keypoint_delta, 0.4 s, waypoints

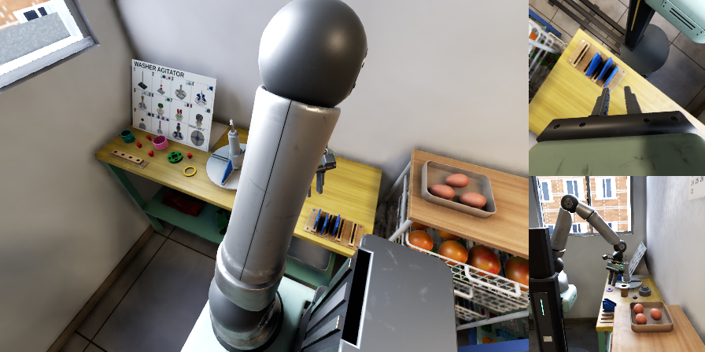R 145 567 408, 11 94 -33, -95 0 -32, 27. Camera 712, 0 77 63, 100 0 0

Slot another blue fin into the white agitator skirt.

R598504465449500472449500530
